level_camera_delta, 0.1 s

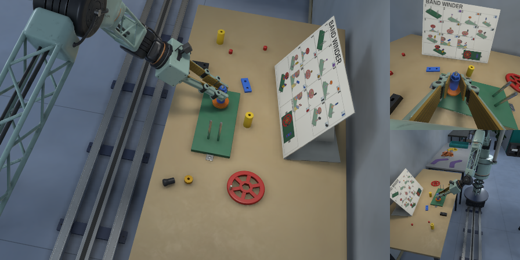R 170 1244 1085, 81 58 -4, -4 -1 -100, 28. Base. Camera 1331, 5 80 59, 100 -7 0

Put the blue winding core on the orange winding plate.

R500500500500500500514 B500500500
